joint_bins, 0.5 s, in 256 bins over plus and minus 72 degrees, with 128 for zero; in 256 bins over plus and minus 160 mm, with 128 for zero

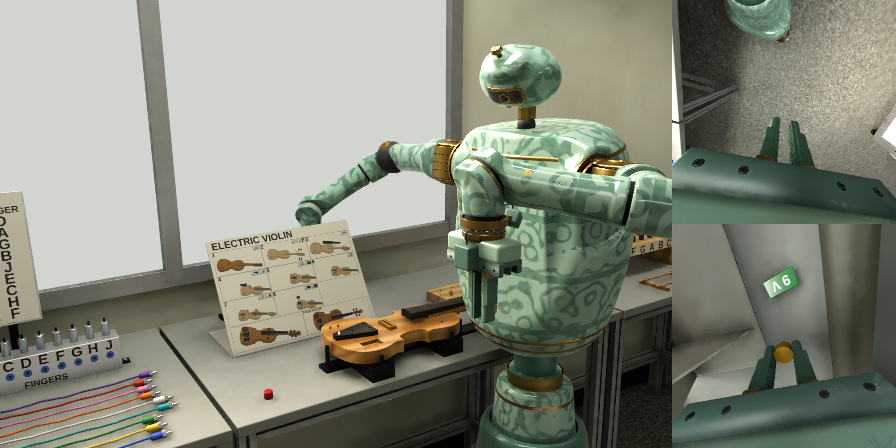R joints 102 98 -130 78 -97 70 -44, 250 -654 73, 0 9 -100, 1 -100 -9, 23. L joints 103 63 -87 114 140 -121 98, 420 299 315, -1 0 -100, -7 100 0, 13. Torso joints 374. Base. Camera 1044 1028 684, -45 -86 -23, -88 47 -3

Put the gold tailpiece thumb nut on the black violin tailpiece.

113 141 177 144 102 167 121 0 131 128 126 128 129 128 128 30 125 128 128 128
